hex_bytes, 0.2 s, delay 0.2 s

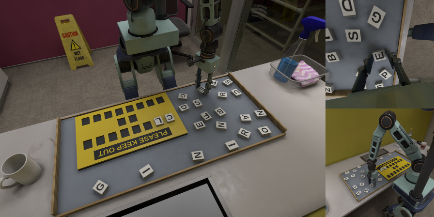R 176 608 681, 0 100 0, -57 0 82, 49. Base. Camera 1400, -3 74 67, 100 4 0

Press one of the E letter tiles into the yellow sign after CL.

800800800800800800C86800800800
